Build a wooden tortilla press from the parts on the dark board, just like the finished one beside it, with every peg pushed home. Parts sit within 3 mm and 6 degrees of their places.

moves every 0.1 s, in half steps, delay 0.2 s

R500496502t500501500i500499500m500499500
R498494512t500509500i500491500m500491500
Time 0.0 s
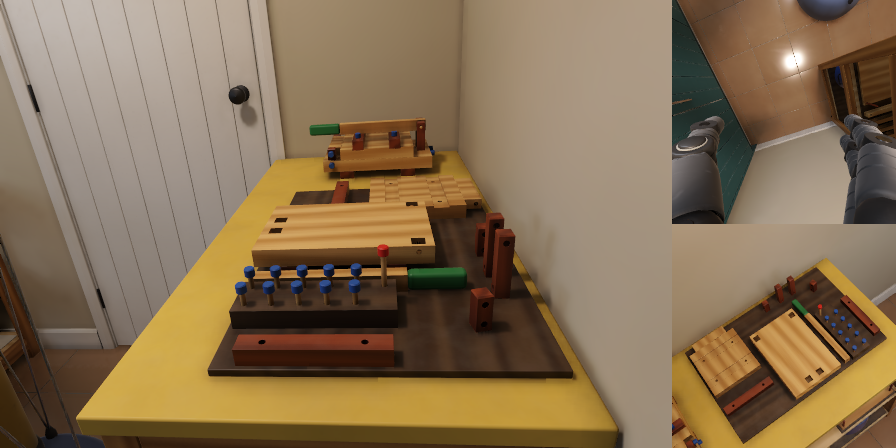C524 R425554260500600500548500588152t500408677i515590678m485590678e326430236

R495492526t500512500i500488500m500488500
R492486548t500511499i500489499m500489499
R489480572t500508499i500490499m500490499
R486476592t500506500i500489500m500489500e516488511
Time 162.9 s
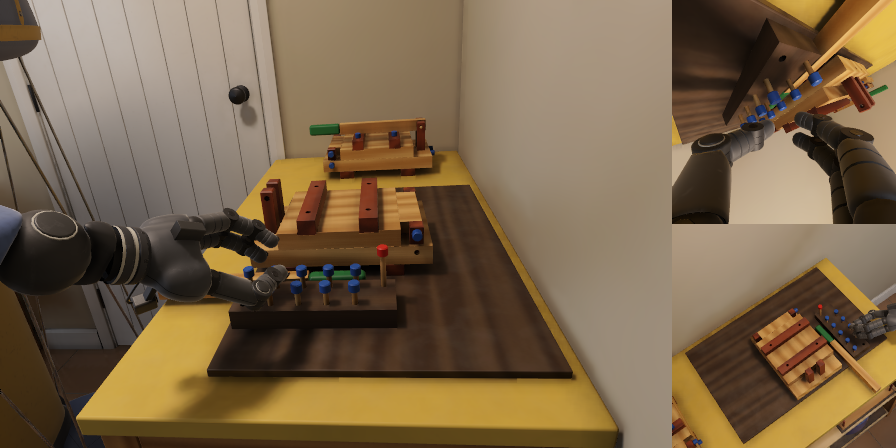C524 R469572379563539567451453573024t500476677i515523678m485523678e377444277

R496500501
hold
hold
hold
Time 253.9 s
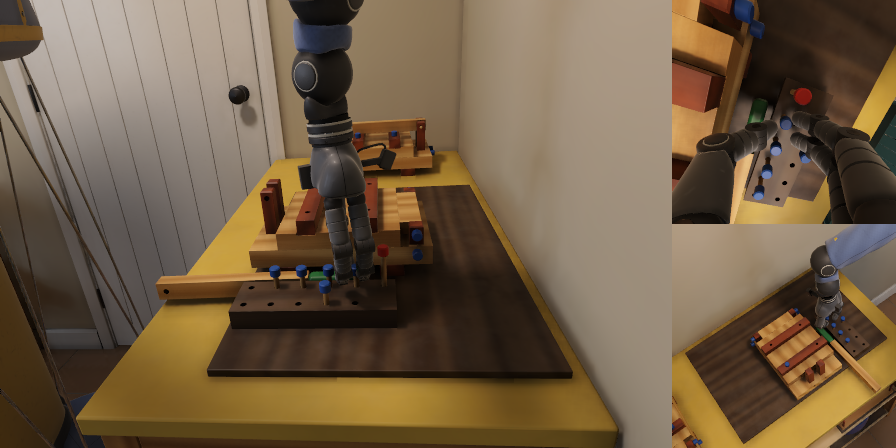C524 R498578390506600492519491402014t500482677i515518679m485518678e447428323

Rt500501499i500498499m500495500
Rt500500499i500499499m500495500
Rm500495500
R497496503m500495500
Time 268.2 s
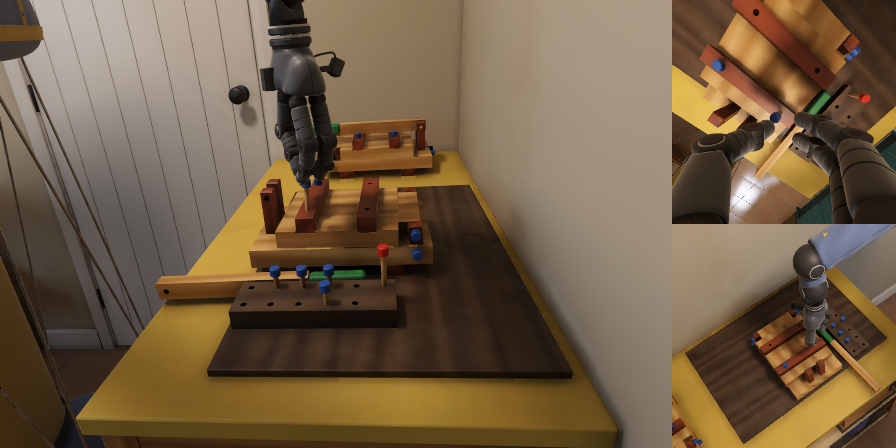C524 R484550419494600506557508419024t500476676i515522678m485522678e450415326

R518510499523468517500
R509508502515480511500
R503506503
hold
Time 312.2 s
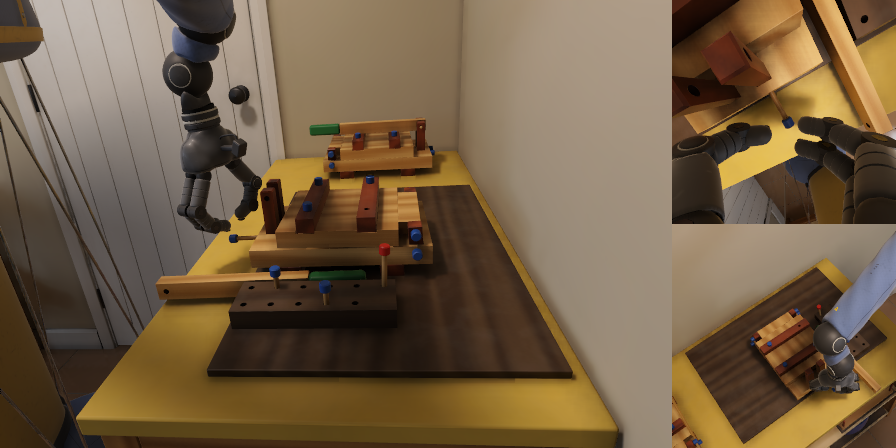C524 R445578434510600499438505421028t500474659i515525660m485524660e453449338

R498480501
R496482501
R497488503
R497494503
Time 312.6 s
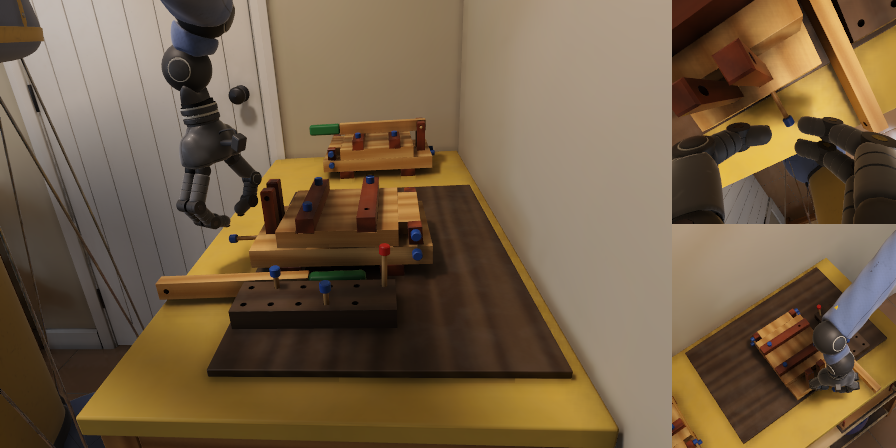C524 R445575434510600499439505421028t500474659i515525660m485524660e453447338

hold
hold
Rt500497503i500502503m500503503
Rt500489510i500516513m500517513
Rt500461520i500540520m500540520
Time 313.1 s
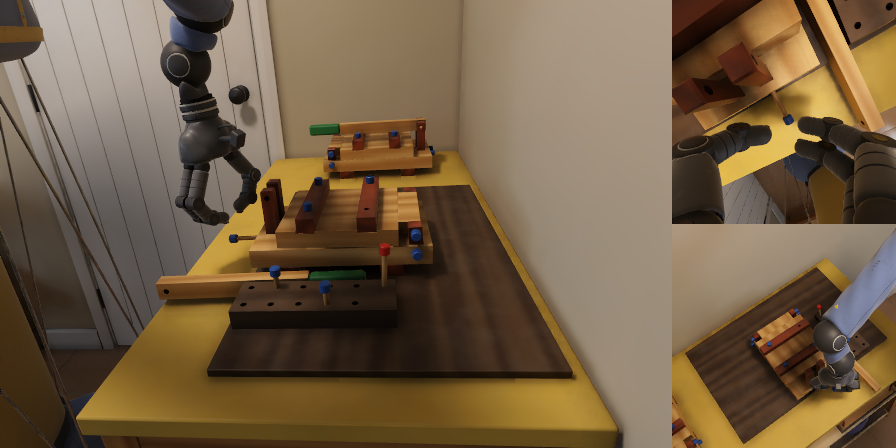C524 R445574434510600499438505421029t500473660i515526661m485525661e454447338

Rt500448516i500550515m500550515
Rt500454506i500542504m500542504
Rm500523499
Rt500486496i500514497m500514497
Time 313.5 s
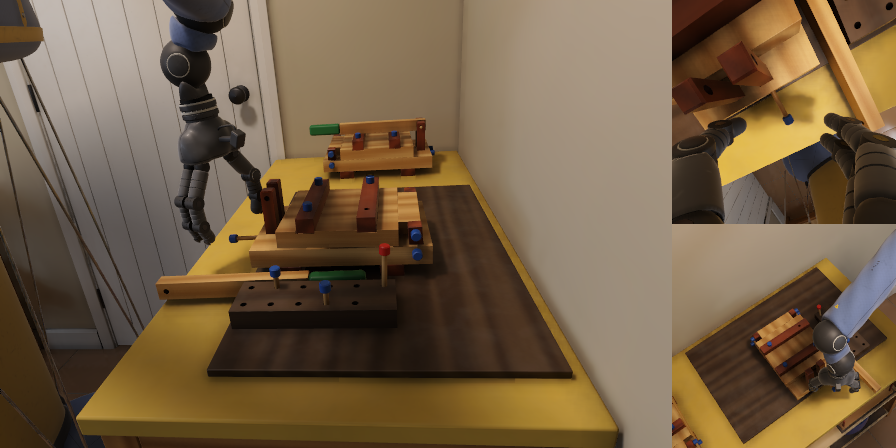C524 R445574435510600499438505421140t500417679i515580680m485580680e454447338

Rt500493498
hold
hold
R499498502500494500500t500510500i500491500m500491500
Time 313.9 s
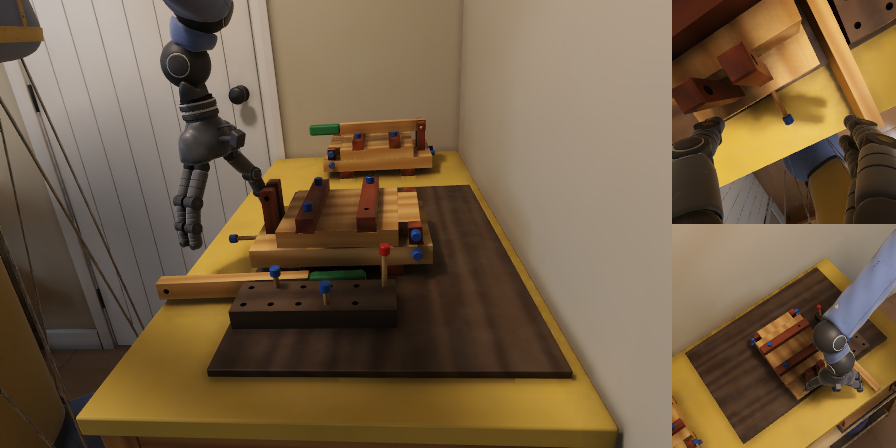C524 R445574435510600499438505421152t500408677i515590678m485590678e454447338

R498498501498488501500t500512500i500488500m500488500
R499496498497478503500t500511500i500489500m500488500e501488498
R501494496495470503500t500508500i500489500m500489500
R503494495495464503500t500507500i500489500m500489500
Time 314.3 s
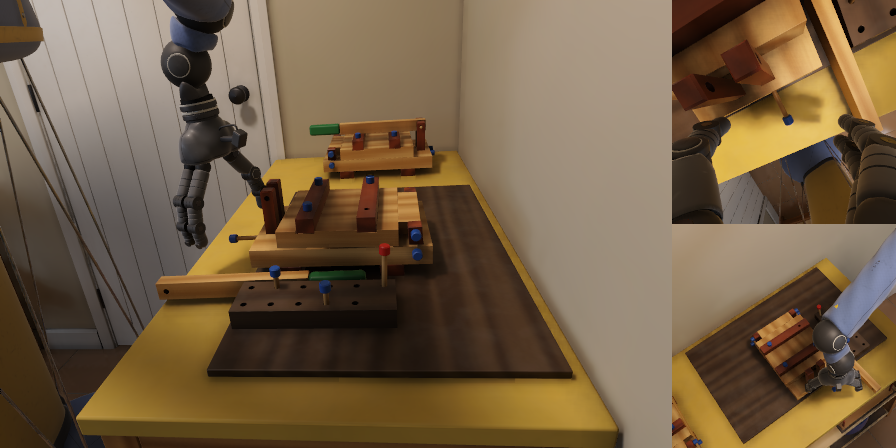C524 R446574434509600498448503414133t500421677i515577678m485576678e454446338

R501496496495460505500t500506500i500489500m500489500
R501496496493460506500t500506500i500489500m500489500
R501496496493460504500t500507499i500489500m500489500
R501496496492460502500t500508499i500489500m500489500
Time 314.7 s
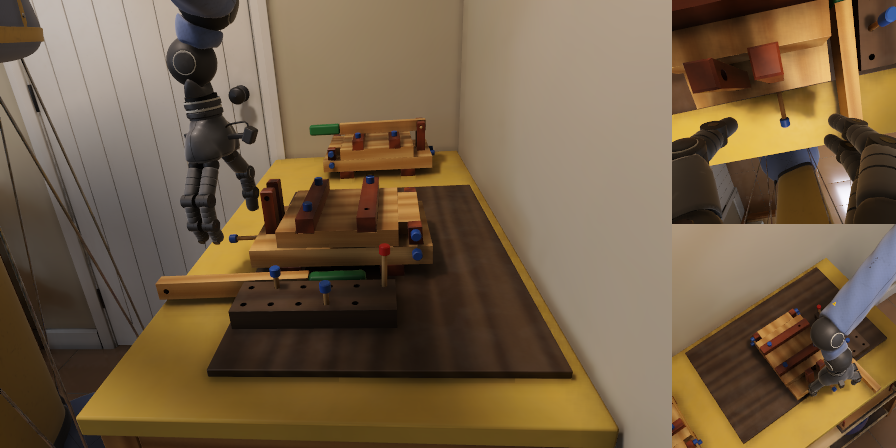C524 R446574433506600496476498403111t500429677i515563678m485562678e455444339

R501496496492462502500t500508500i500489500m500490500e508486508
R501496496492462502500t500509500i500495500m500495500
R501496496492460502500t500509500i500496500m500497500
R499496496492460502500t500509500
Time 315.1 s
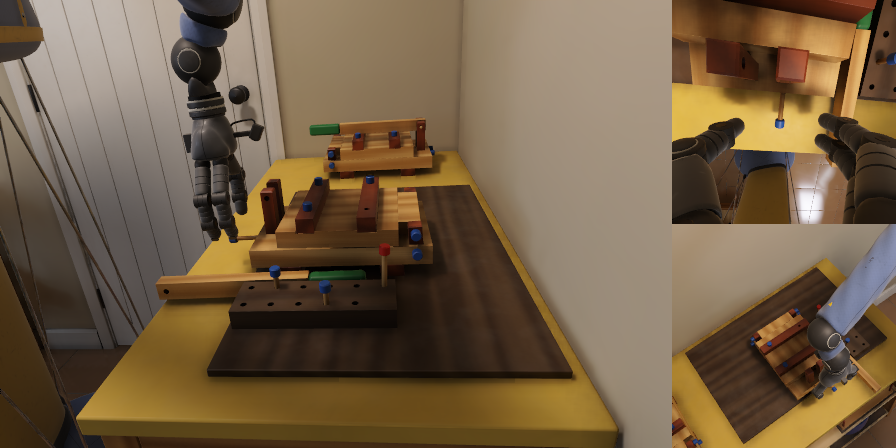C524 R447573431505600493501493400091t500438677i515553678m485552678e457441342

R499494498492460500500t500501500i500495500m500495500
R499496496492462500500t500499500i500499500m500499500
R499496496491462498500t500503500i500498500m500498500
R499496496493460498500t500511499i500494499m500494499
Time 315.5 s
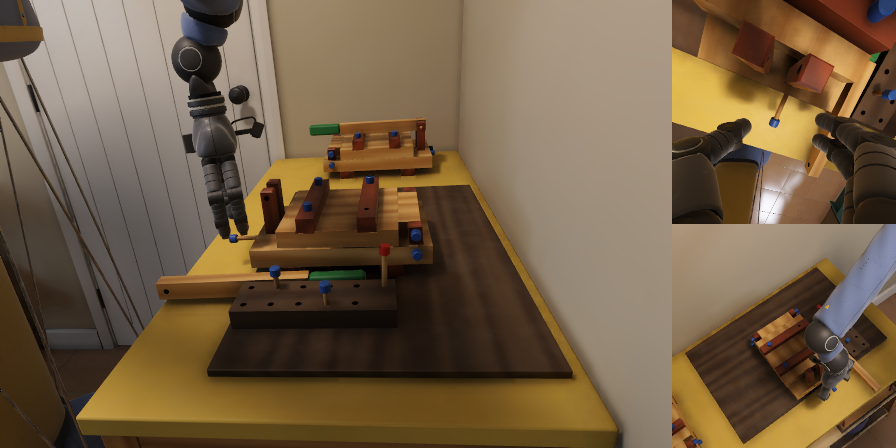C524 R447573430507599489531488406083t500444677i515549678m485549678e459440345

R499496496493460498500t500501500i500501500m500501500e506488509
R501496496491460498500t500499500
R501496496491460498500
R499494496493462496500
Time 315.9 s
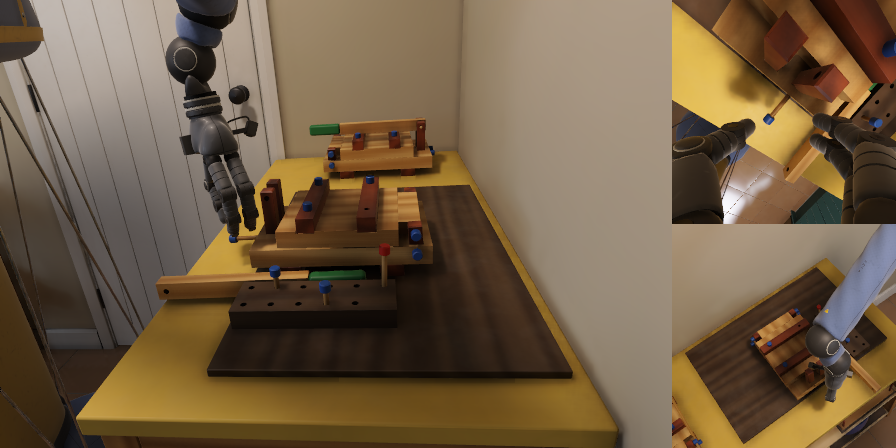C524 R448573429512598487557482420078t500448677i515549678m485549678e461438349

R499496496495462495500
R499500496495464495500
R499504496495468497500
R498512499495476497500
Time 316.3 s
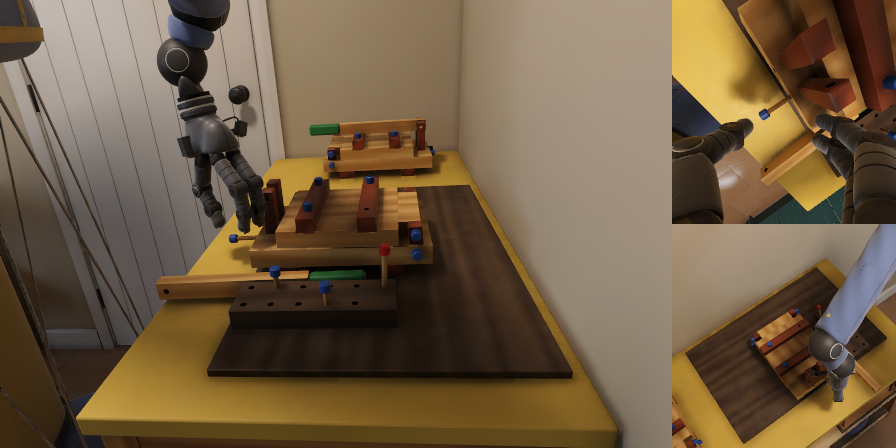C524 R448573428519597487578477442080t500448677i515550678m485550678e462438349

R498520499497486497500
R498520501498494499500
R498514501
R497506503
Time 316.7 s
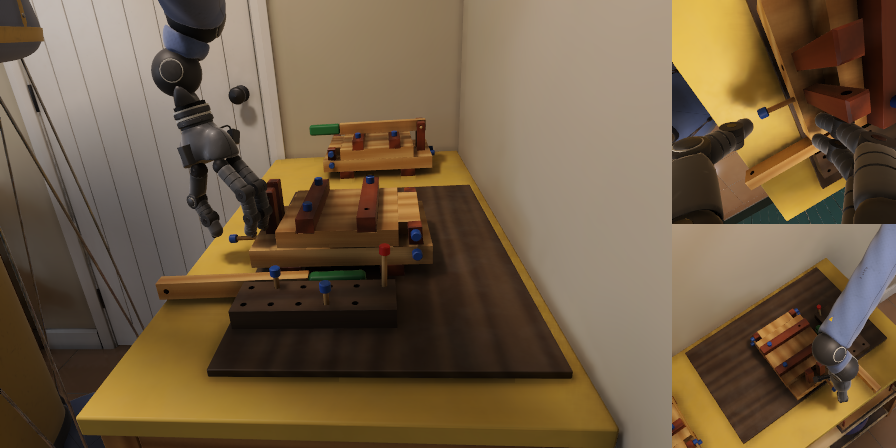C524 R449577427521597487583475451080t500448677i515550678m485550678e461440350

hold
hold
hold
hold
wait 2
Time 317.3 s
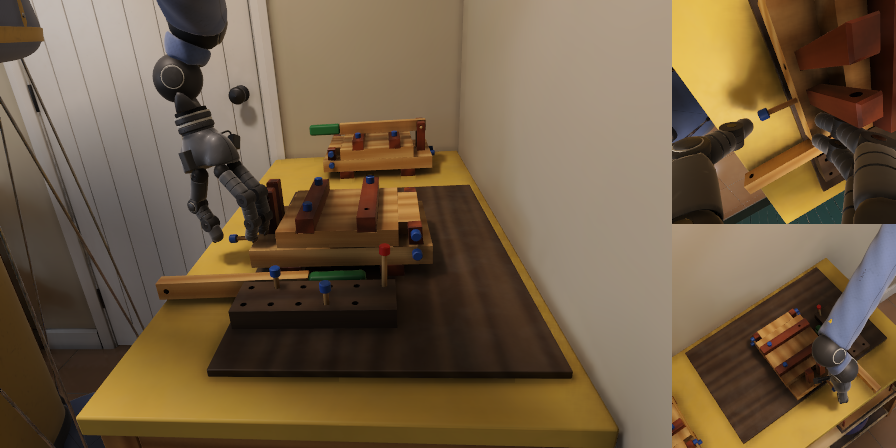C524 R449578427521597487583475450080t500448677i515550678m485550678e461441350

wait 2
R501502502499502498500
R505508503499504496500
R507510502499504498500
R506508500501504502500
R504506499503502505500
R502506499504500507500
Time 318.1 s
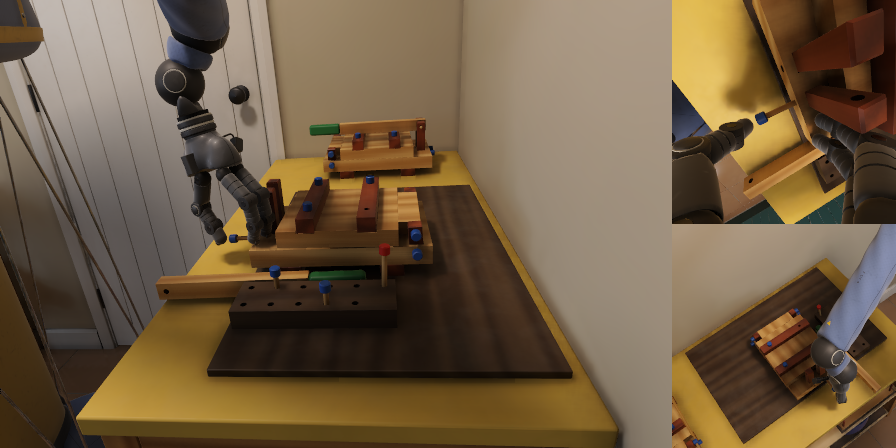C524 R450580427522597486581474448080t500448677i515550678m485550678e461443351

R502508499503498505500i500501500m500501500
hold
hold
Ri500502501m500502501
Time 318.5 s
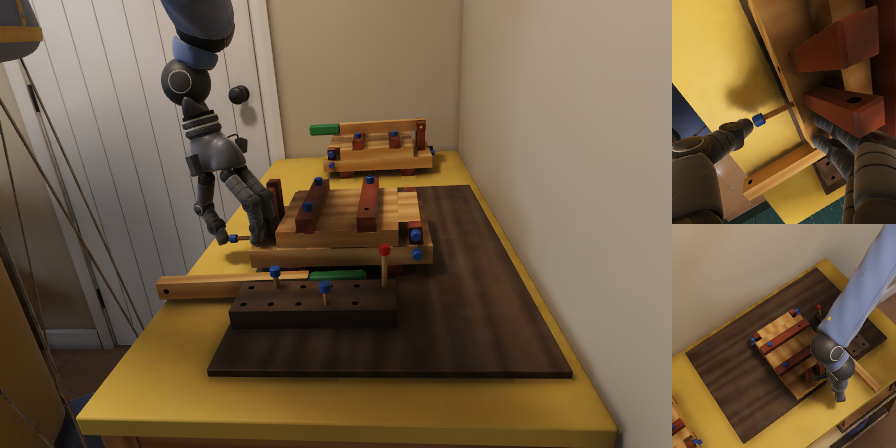C524 R451580427520597487582476448079t500448677i515550677m485550677e460442348

hold
hold
R500508500i500502501
Rm500502502
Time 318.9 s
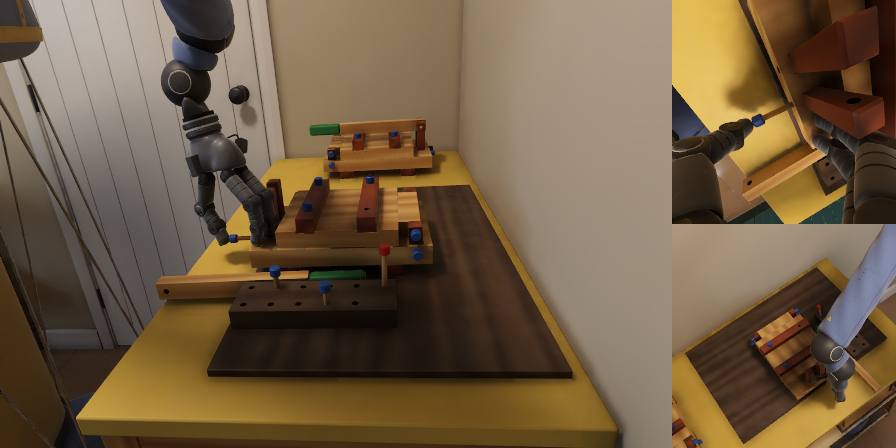C524 R451580427521597487582476448080t500448677i515551678m485550678e460442349

hold
Ri500503502
R500508500503500505500t500504500i500496501m500497501
R502506499504502507500t500512500i500488500m500488501
R504502499504504507500t500512500
R506502500503506505500t500498500i500488500m500488500
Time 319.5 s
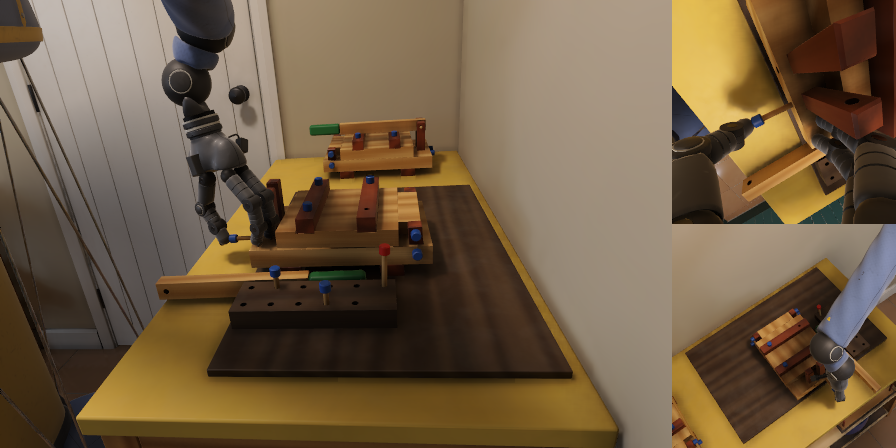C524 R451579427520597487581476447076t500450677i515550679m485548678e460442349

R504504501503508503500i500488500m500488500
R505506503503510503500i500488500m500488500
R503506503501510502500i500487500m500488500
R503506503500512500500t500500499i500487500m500487500
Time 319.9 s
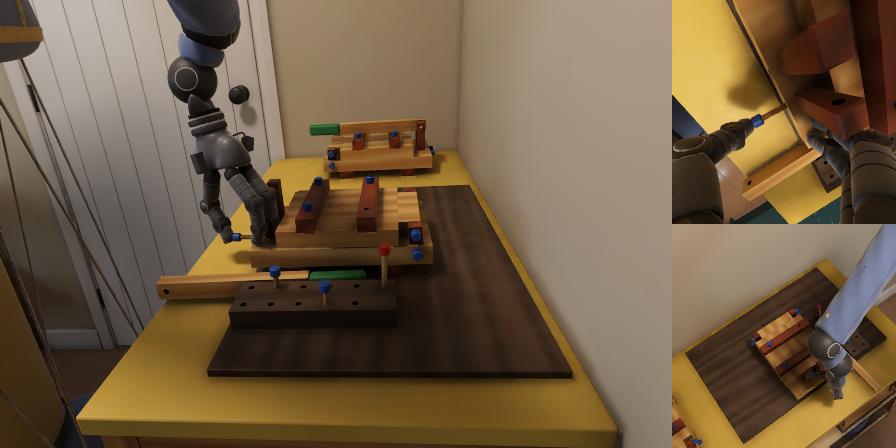C524 R453579427519597486578477442073t500447677i515542679m485542679e461441348

R501508504500512500500t500500499i500487499m500487499
R501508502500514500500t500504500i500497499m500497499e501504502
R502508501500516500500t500513500i500493498m500492498e502502508
R502508501498518501500t500522498i500487496m500486496
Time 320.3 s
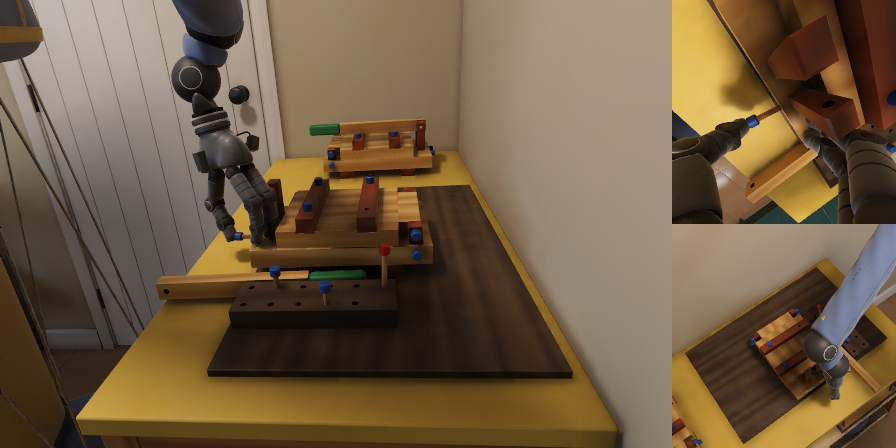C524 R454579427520596483573474436072t500442676i515537679m485538679e462441352

R504506501498520499500t500528496i500483495m500481495
R502506501497522497500i500484496m500484496
R503506503497524497500t500521496i500483497m500482497e513494528
R503504505495518497500t500517496i500485498m500483497e519484541
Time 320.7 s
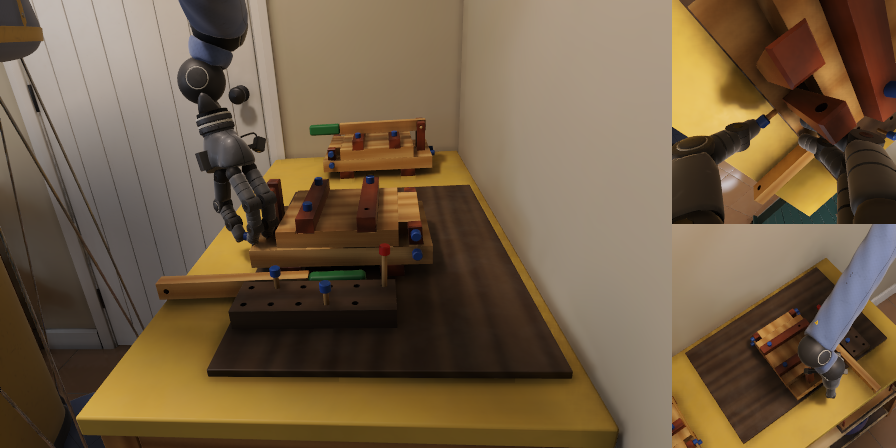C524 R455579427519596478563470428040t500463674i515525674m485527675e464442358

R506504507495510497500t500515497i500485498m500483497e517482543
R506506507497506497500t500511498i500485498m500485498e509494527
R505506505497502497500t500506499i500487498m500493499
R503508503498502499500t500495505i500509504m500517506
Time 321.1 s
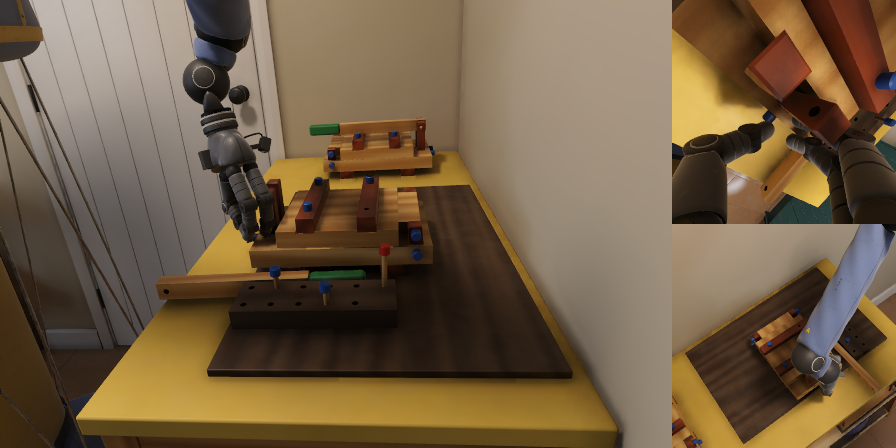C524 R456579427520594472555466424015t500476672i515519675m485510673e468438367

R499508504498502499500t500494505i500512503
R491504504495502495500t500493506i500513504e509502535
R485500504490500494500t500493504i500510502e517492560
R483494504490500494500t500498501i500507501m500507501e517486566
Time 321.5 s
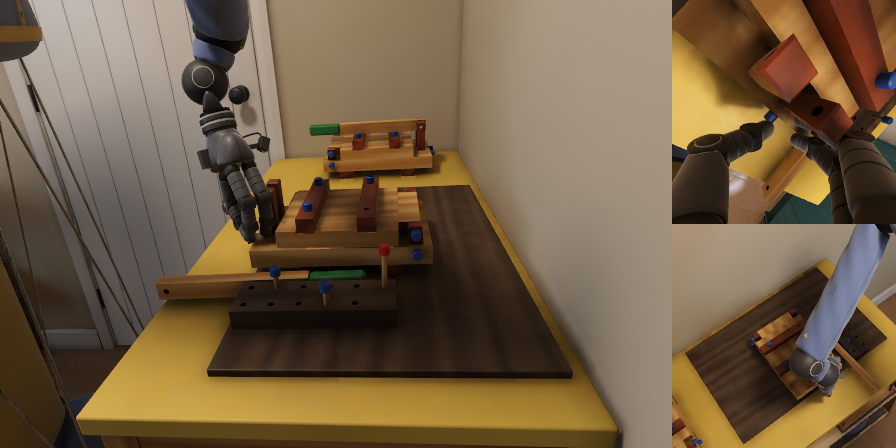C524 R455579428522592469554462425033t500470678i515528679m485523677e470438373

R485490504492500494500t500501499i500500499e513486552
Rt500502498i500496499m500501500e507488527
hold
Ri500497500
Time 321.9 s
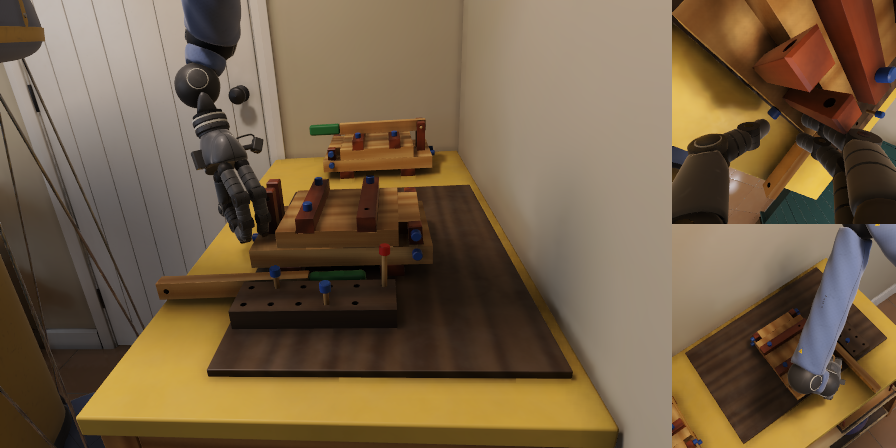C524 R453578428525590466553457427036t500471677i515530678m485528678e473436384

Ri500498500
hold
hold
hold
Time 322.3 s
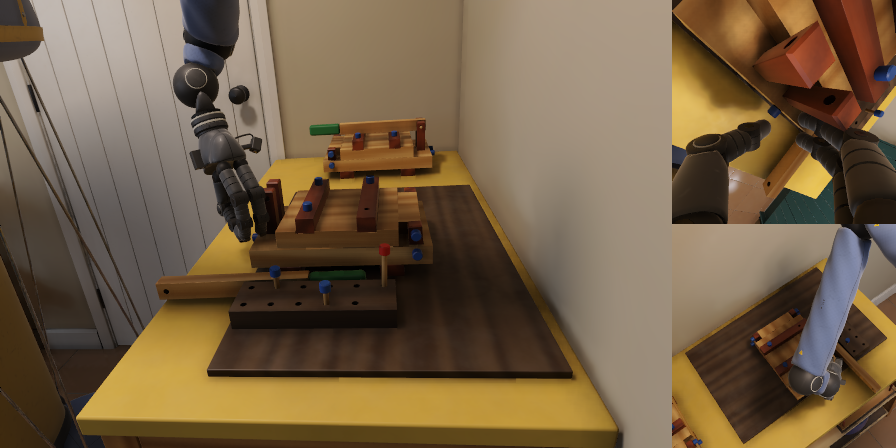C524 R453578428525590465553457427033t500471676i515527678m485527678e473435385

hold
hold
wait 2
R496500501
hold
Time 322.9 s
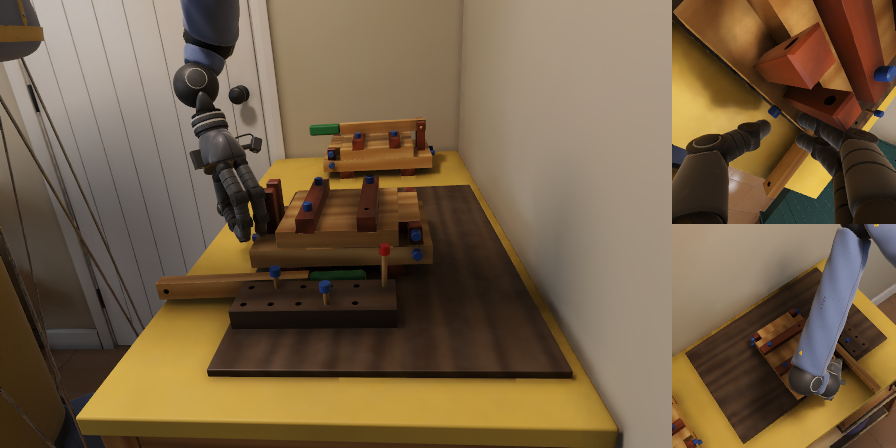C524 R453578428525590465553457427033t500471676i515527678m485527678e473435385

hold
hold
R498488501t500501500i500499500m500499500e501488502
R498476501500502500500t500506499i500495499m500495499e506464507
R503456495502506501500t500503500i500497500m500497500e503440497
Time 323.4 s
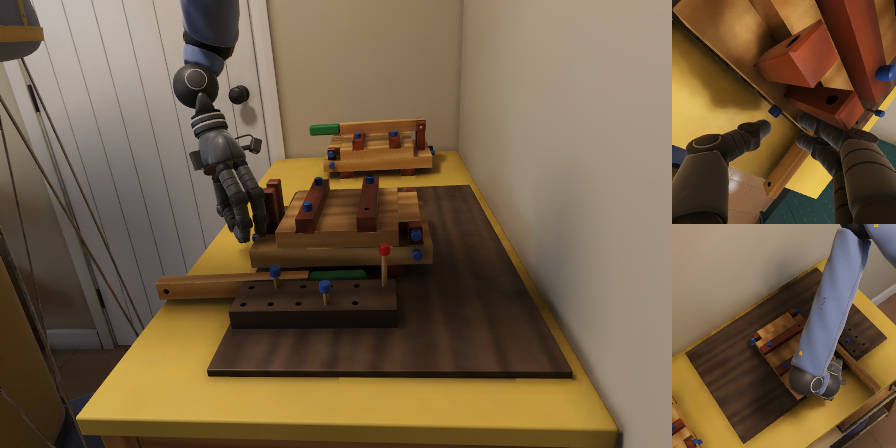C524 R453578428525590465553457427033t500471676i515527678m485527678e473435385

R511436485505510503500t500505499i500496499m500495499e493440450
R524428465509518504500t500513496i500490497m500489497e478444390
R537432445512526505500t500503500i500498500m500498500
R550452429514528505500t500507498i500494499m500495499
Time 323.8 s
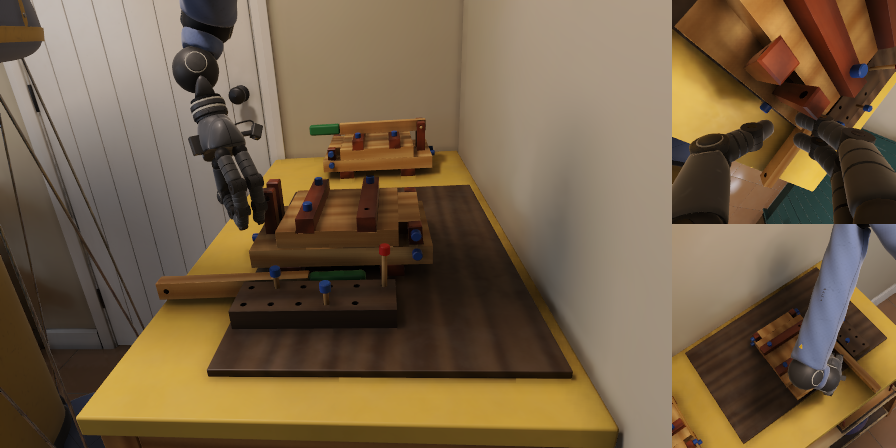C524 R454568426522591466549460423023t500477676i515523677m485522677e472422376

R558472421516528504500t500493503i500504502m500505502
R563486416515530502500t500494502
R569494408515532502500
R571502405517532502500e424496373
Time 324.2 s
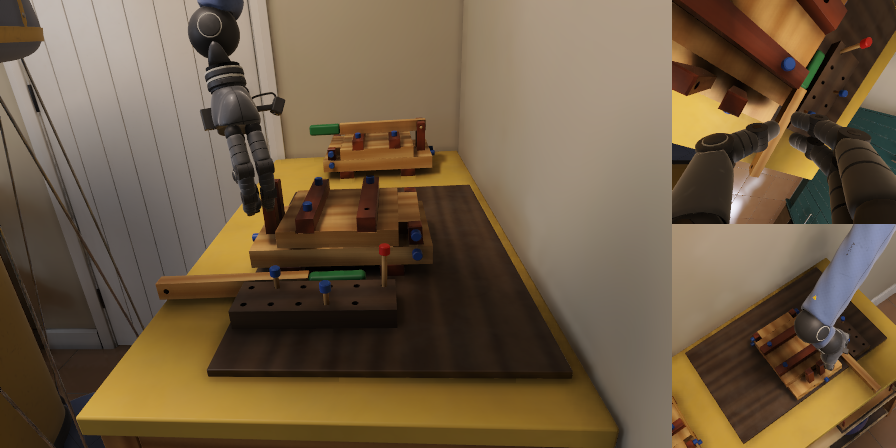C524 R468560408512596474530471409020t500478676i515520678m485521678e461414344

R568508404519532501500e423500386
R559526415516530500500
R548548430516528498500
R534552454514524497500
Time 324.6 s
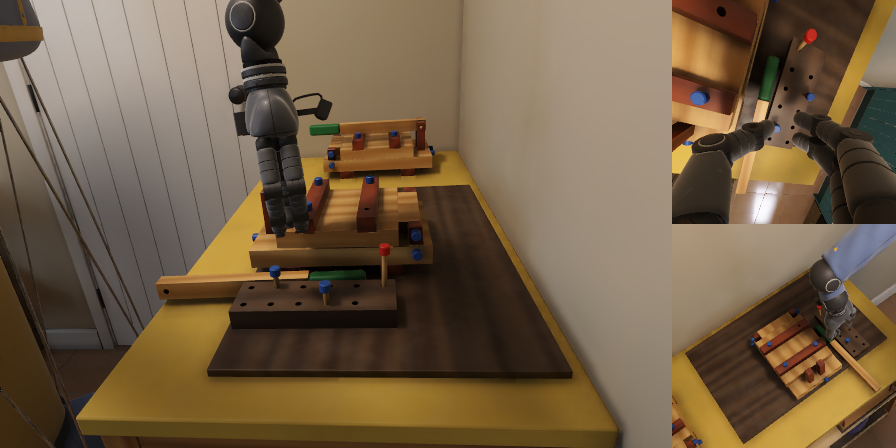C524 R482563388505599484508484402023t500476677i515522678m485522678e446415321

R518542475510516497500e469550467
R508526490504510499500e477544475
hold
R497498503499500498500
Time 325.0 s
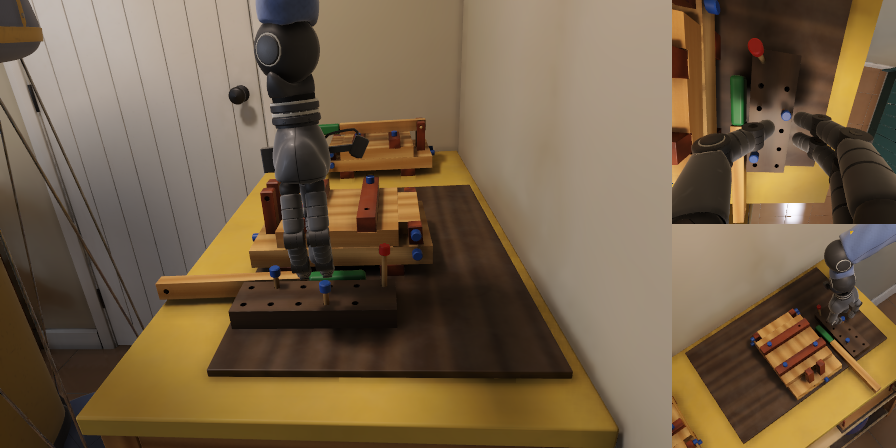C524 R487572381503599490496491401023t500476677i515522678m485522678e439423314

hold
R497498503
hold
R498498501
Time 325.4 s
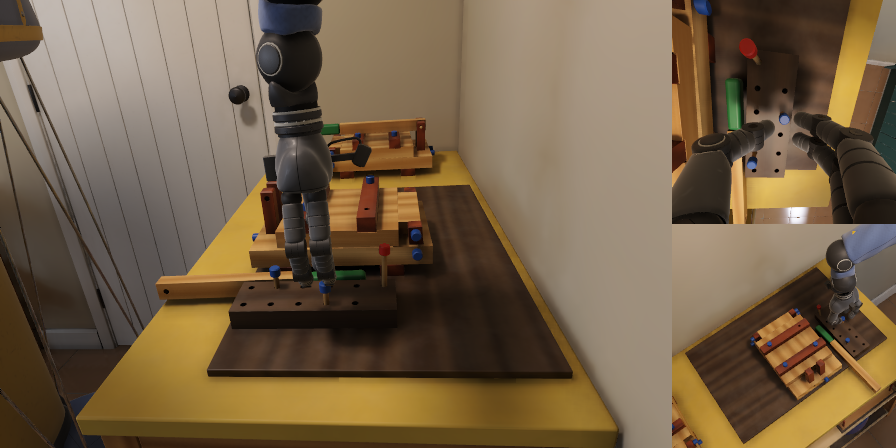C524 R487573380504599490495491401023t500476677i515522678m485522678e439424313

hold
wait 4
R499496504
hold
hold
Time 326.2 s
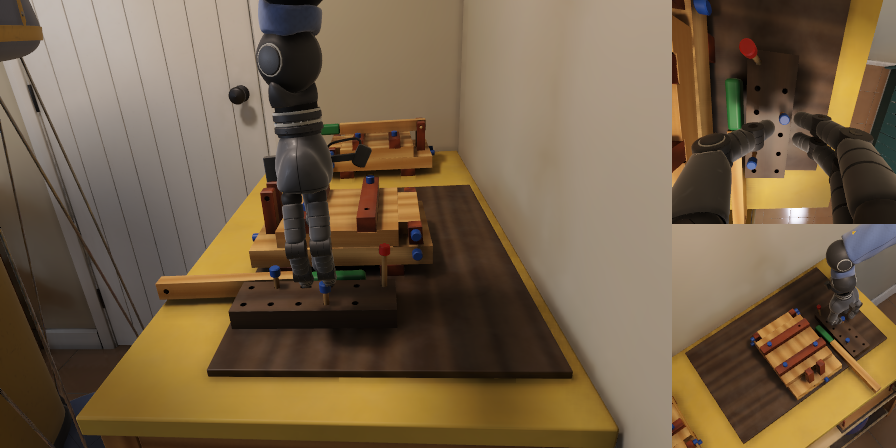C524 R487573381504599490495491401023t500476677i515522678m485522678e439424314

hold
R496502501
R494510502502502499500
R494518502
R496520501
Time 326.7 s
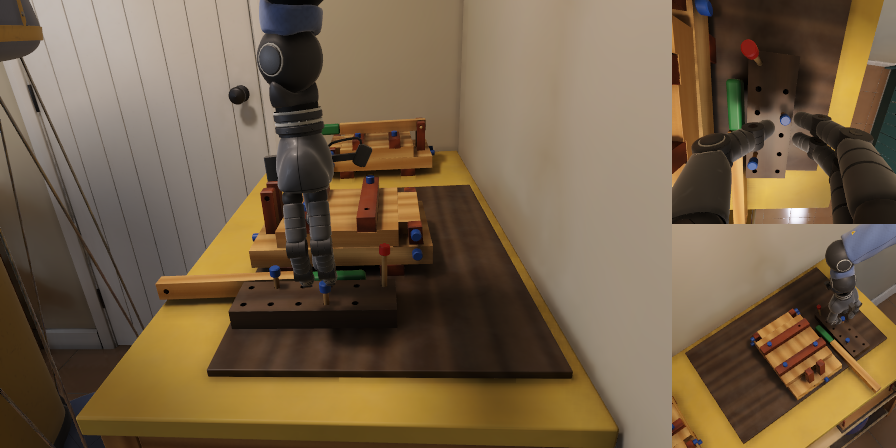C524 R487573381504599490495491401023t500476677i515522678m485522678e439425314

R497516503
R497510503
hold
R498498501
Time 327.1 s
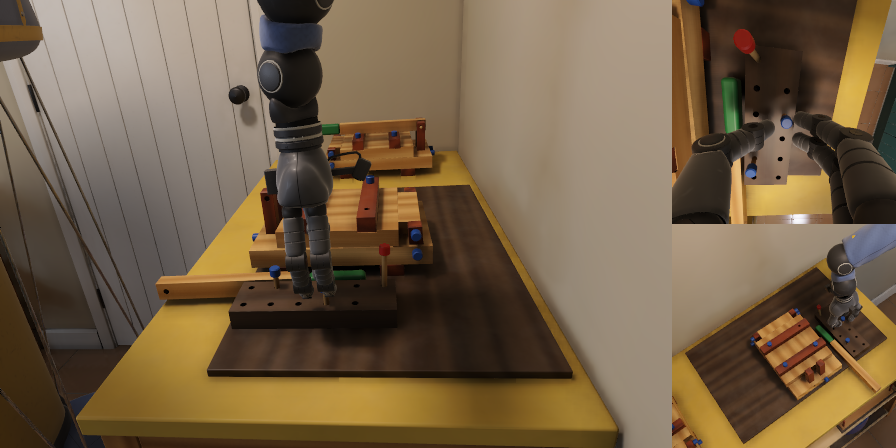C524 R487578381504600491494491401023t500476677i515522678m485522678e439427314

hold
hold
hold
Rt500505500i500495500m500495500
R499498502
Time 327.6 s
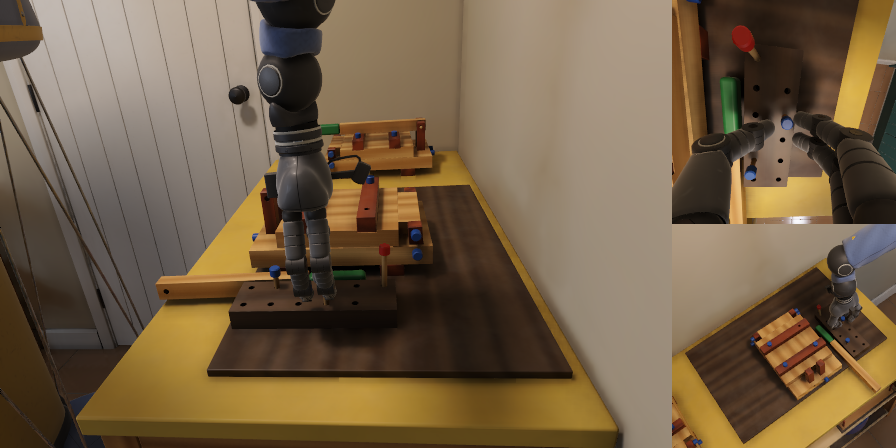C524 R487578381504600491494492401023t500476677i515522678m485522678e439427314

Rt500505500i500495500m500495500
R496498501t500505500i500495500m500495500
Rt500505500i500495500m500495500
Rt500505500i500498500m500495500
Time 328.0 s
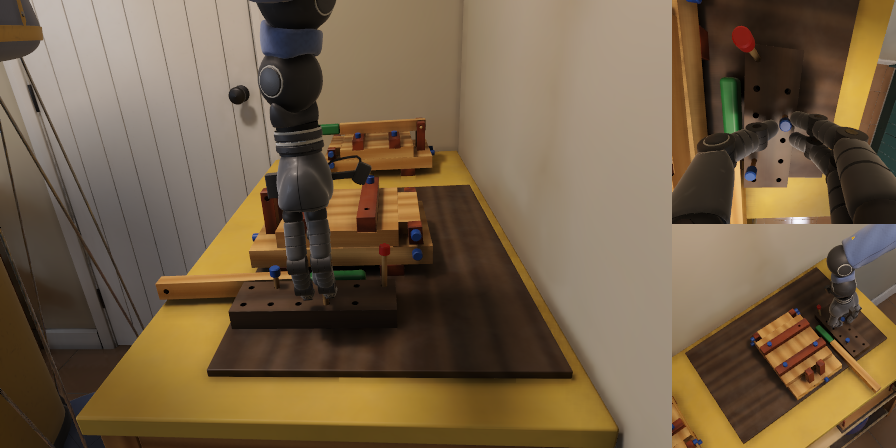C524 R487579381504600491494491401012t500482677i515516678m485517678e439427314

Rt500499500i500500499m500494500
Rm500494500
Rm500494499
R499496502t500511496i500493498m500495497
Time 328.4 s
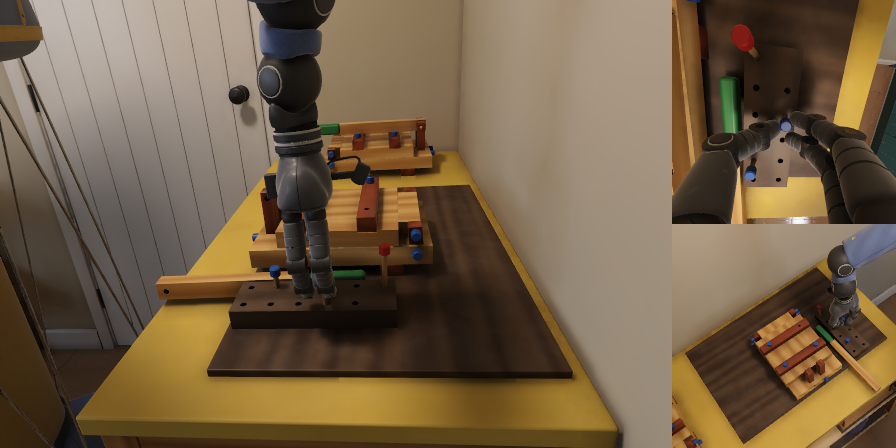C524 R487579381504600491494492401008t500483677i515516678m485510678e439427314

R499490502t500519492i500486495m500491494
R499480502t500524489i500481492m500487493
R499466502t500520490i500479491m500490495
R497450503t500518491i500478491
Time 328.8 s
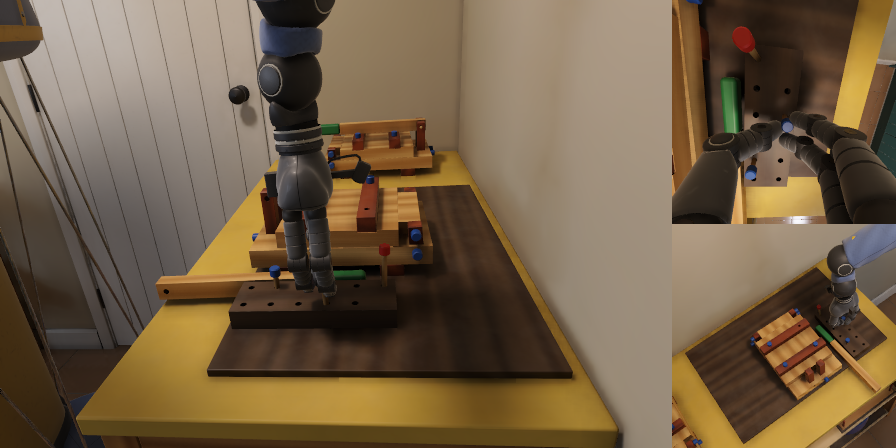C524 R487576381504600491494492401000t500489675i515517678m485501673e439426314

R500428508
R504410515498500499500e499456496
R509400527
R516404537496500499500
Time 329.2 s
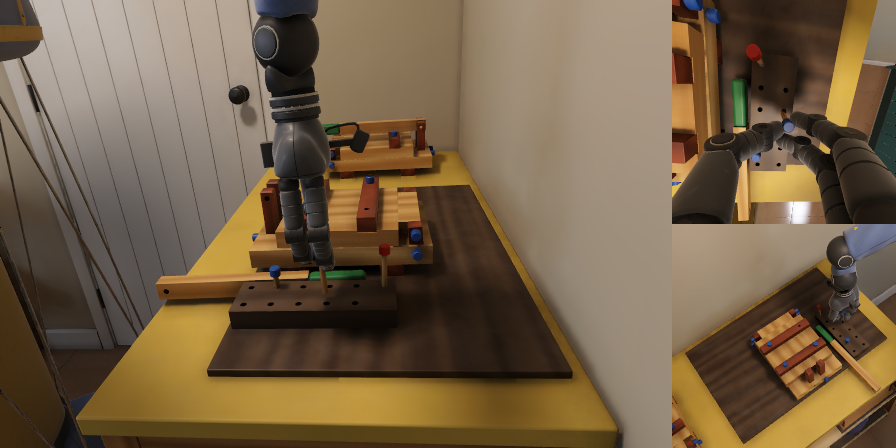C524 R488561383505599491494491401000t500489675i515517678m485500673e437420312

R525426558
R535452580496500499500
R543476596494500500500e573488591
R548492605494500500500e576494602
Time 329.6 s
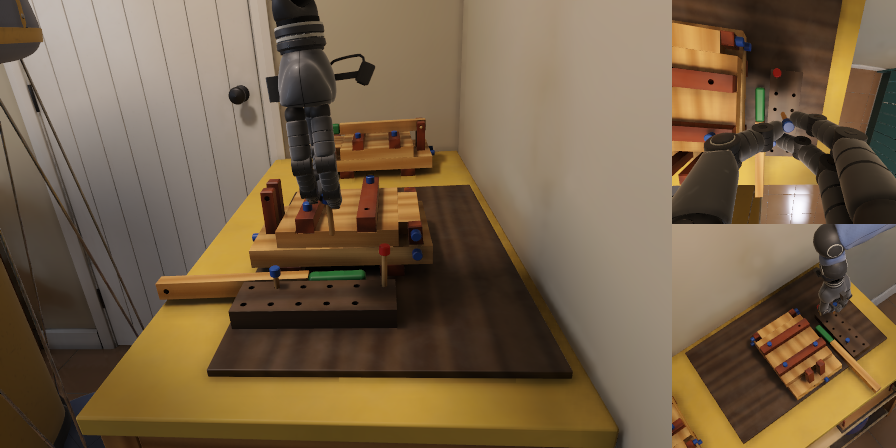C524 R493548393506599489494489401000t500489675i515517678m485500673e444413319

R545500602496500499500t500517492i500477490e567504600
R537504587498500499500e550510582
R524508560
R513512534499500498500
